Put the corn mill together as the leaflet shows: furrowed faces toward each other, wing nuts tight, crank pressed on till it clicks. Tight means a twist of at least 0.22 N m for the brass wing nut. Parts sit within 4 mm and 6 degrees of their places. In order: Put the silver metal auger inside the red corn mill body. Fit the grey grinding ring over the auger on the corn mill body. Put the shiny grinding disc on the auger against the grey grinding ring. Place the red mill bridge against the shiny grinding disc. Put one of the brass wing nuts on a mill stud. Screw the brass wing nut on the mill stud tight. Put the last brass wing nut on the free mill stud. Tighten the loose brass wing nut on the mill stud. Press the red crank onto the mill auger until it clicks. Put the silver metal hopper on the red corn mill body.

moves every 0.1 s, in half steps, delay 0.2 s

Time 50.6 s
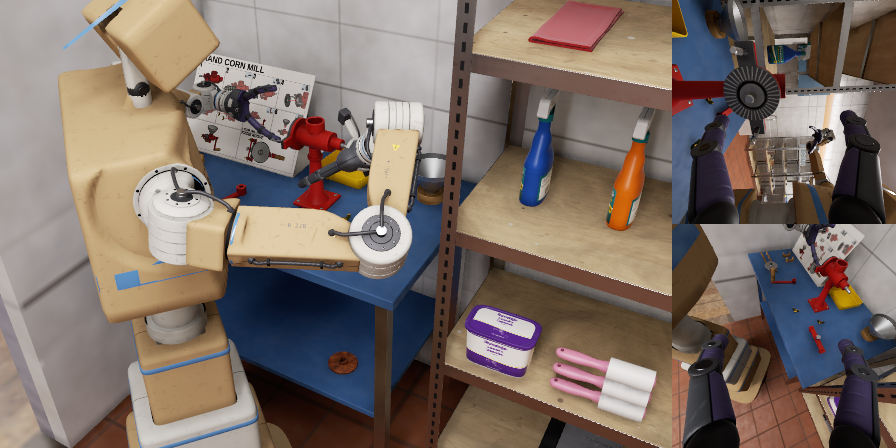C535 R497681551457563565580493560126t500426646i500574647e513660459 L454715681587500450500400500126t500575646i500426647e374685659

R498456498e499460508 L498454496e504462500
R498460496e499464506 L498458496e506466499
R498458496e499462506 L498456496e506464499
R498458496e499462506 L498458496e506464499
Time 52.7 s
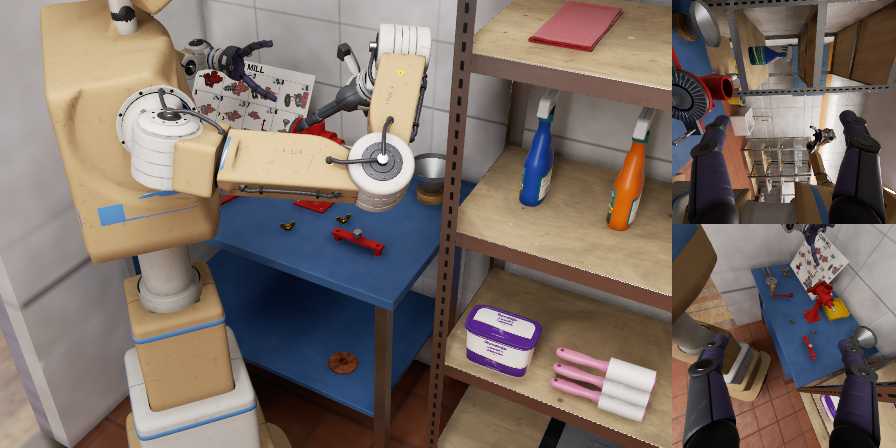C535 R497652551457563565580493560126t500426646i500574647e513631461 L452687682587503451502400498126t500572646i500428647e375655658

L416540497528486523500t500489502i500518502
L418546493527486525500t500501499i500503499
L418550493527486525500t500501498i500499498
R498498498 L419554491527486527500t500501499i500500499
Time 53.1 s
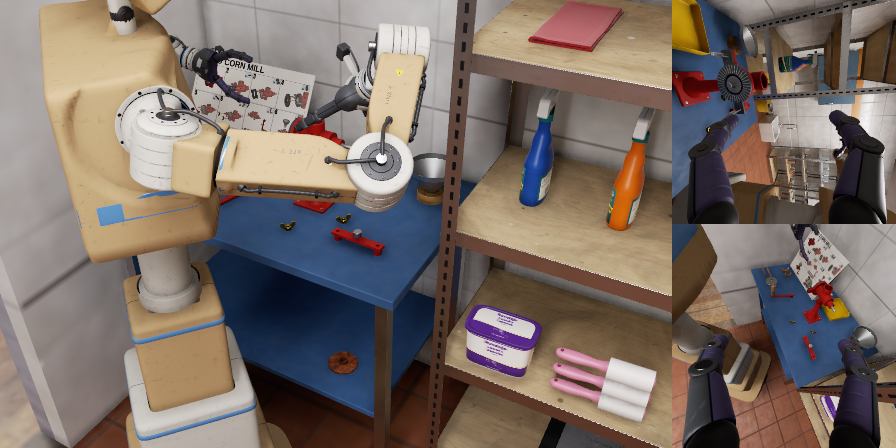C535 R497652551457563565580493560126t500426646i500574647e513631461 L435694683590524463519404481103t500560648i500441648e364643659

L419560489529486529500t500486501i500521500
L419564489531488530500t500499500i500498499
L413572488532488534500i500492499
L413576488532486536500
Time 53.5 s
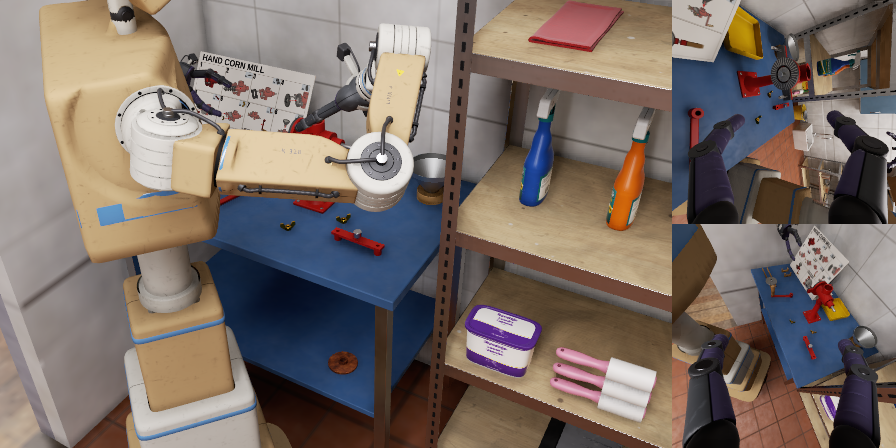C535 R497652551457563565580493560126t500426646i500574647e513631461 L418707683585548481540415465091t500556647i500449648e364630662

L417578487532486536500
L419582485532488538500
L423584485532490540500
L429582486530490542500
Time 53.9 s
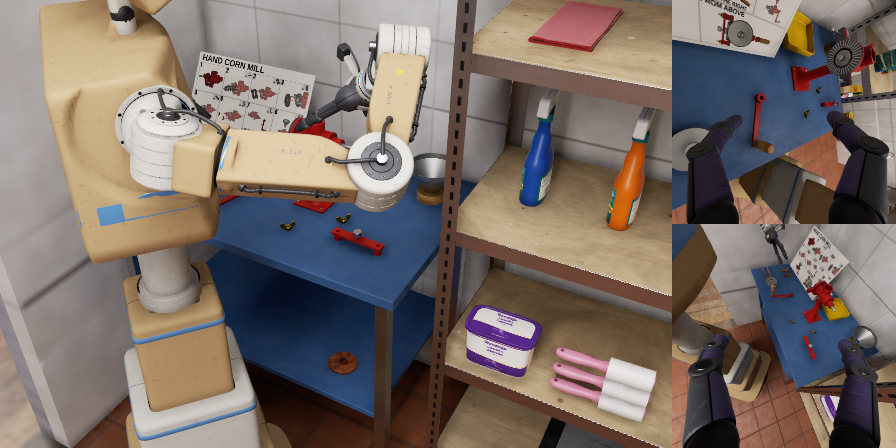C535 R497652551457563565580493560126t500426646i500574647e513631461 L399725682571570503563438452101t500559646i500442647e366627663

L435580485528490541500
L443580486528490541500e474540481
L457570489522490537500e480542482
L475554491517492528500e490538485
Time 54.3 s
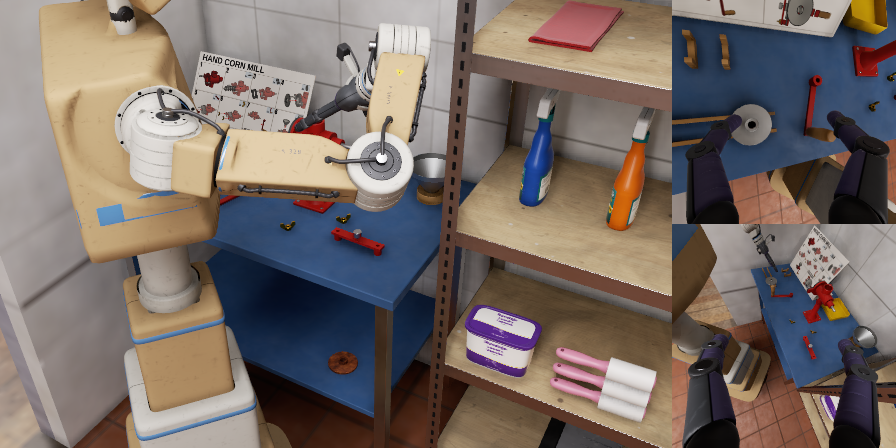C535 R497652551457563565580493560126t500426646i500574647e513631461 L382744680547584526580471447102t500559646i500441647e361632660

L487534494512496519500
L494520497509498513500
L498508498
hold
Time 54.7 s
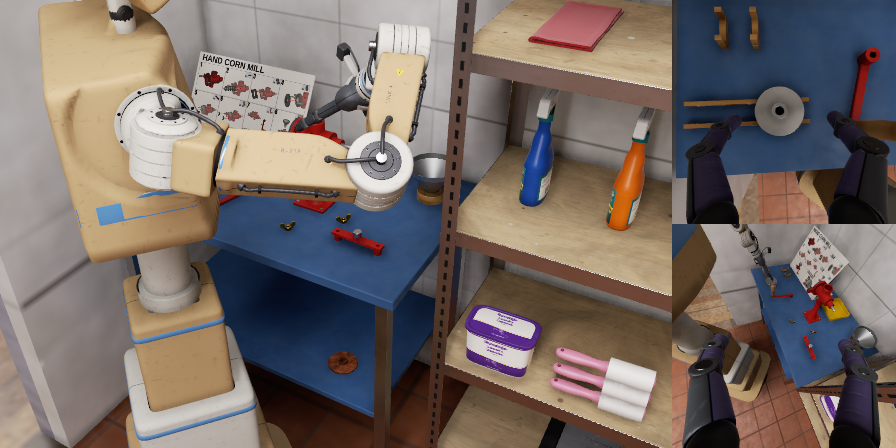C535 R497652551457563565580493560126t500426646i500574647e513631461 L375757678527588539586496449102t500559646i500441647e357640657

hold
hold
hold
L500498500
hold
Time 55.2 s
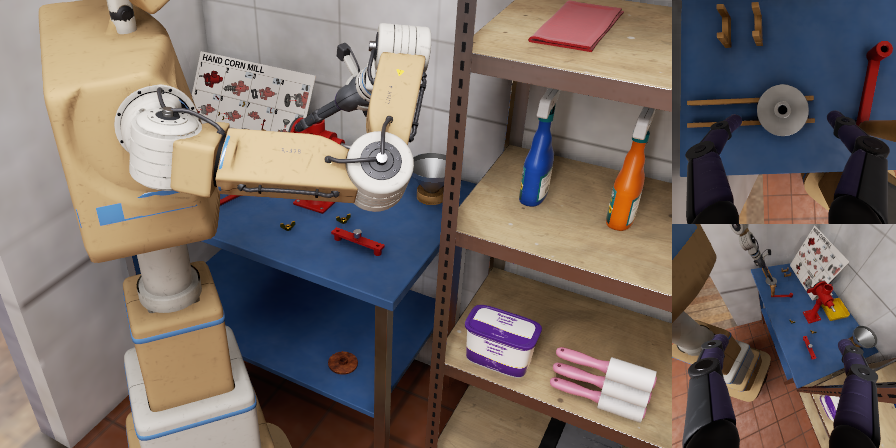C535 R497652551457563565580493560126t500426646i500574647e513631461 L375759678525588541586499449102t500559646i500441647e357641656

hold
hold
L502520504500498502500
L503542510
L505548511500500502500
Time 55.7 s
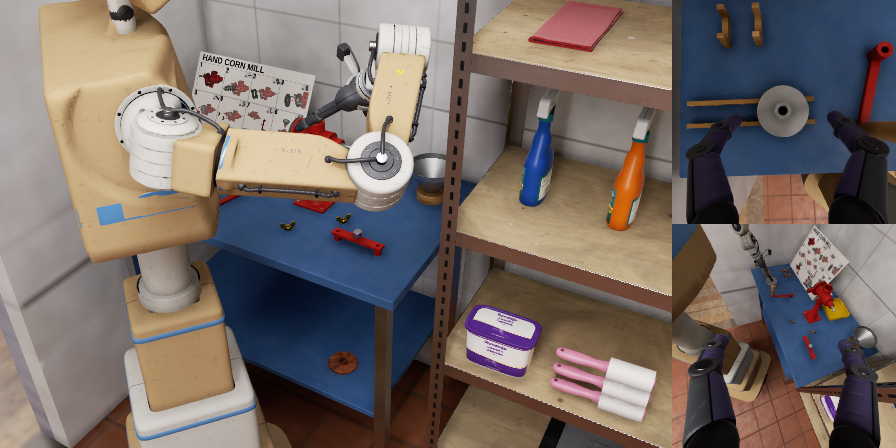C535 R497652551457563565580493560126t500426646i500574647e513631461 L375759679525588541586499449102t500559646i500441647e357641656

L503542510
L503534508500500502500
L502526504
L502512500
